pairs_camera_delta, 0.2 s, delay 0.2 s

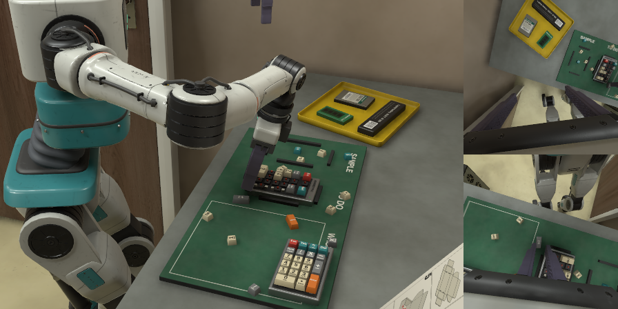R 37 54 1260, -25 80 55, 16 -52 84, 24. L 73 -367 1492, -1 85 53, 15 52 -84, 128. Base. Camera 1580, 1 -85 -53

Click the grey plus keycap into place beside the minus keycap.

R: position x=-24 y=+17 z=+7 rotation rx=+0.0 ry=-3.2 rz=-1.4 | L: position x=+0 y=+0 z=+0 rotation rx=+0.0 ry=+0.0 rz=+0.0 | base forward=+0 left=+0 turn_left=+0.0
